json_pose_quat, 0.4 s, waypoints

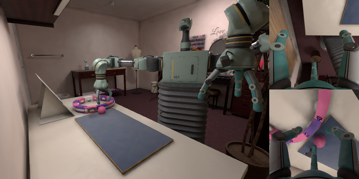R 286 -522 83, -2 -5 -100, 38 93 -5, 73, tips 0 -45 147, 38 23 146, -38 22 147. L 546 144 233, 0 0 -100, 0 -100 0, 142, tips 0 82 147, 71 -41 147, -71 -41 147. Base. Camera 1026 6 356, -91 -35 -22, -35 94 -2
{"right": {"position": [0.286, -0.522, 0.083], "rotation": [0.006, -0.192, -0.981, 0.024], "gripper": 0.073, "thumb": [0.000, -0.045, 0.147], "index": [0.038, 0.023, 0.146], "middle": [-0.038, 0.022, 0.147]}, "left": {"position": [0.546, 0.144, 0.233], "rotation": [0.001, -1.000, 0.000, 0.001], "gripper": 0.142, "thumb": [0.000, 0.082, 0.147], "index": [0.071, -0.041, 0.147], "middle": [-0.071, -0.041, 0.147]}, "base": [0.000, 0.000, 0.000]}

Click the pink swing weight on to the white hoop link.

{"right": {"position": [0.304, -0.512, 0.097], "rotation": [-0.002, 0.226, -0.974, 0.020], "gripper": 0.076, "thumb": [0.000, -0.046, 0.147], "index": [0.039, 0.023, 0.146], "middle": [-0.039, 0.023, 0.147]}, "left": {"position": [0.547, 0.144, 0.232], "rotation": [0.001, -1.000, 0.000, 0.002]}}
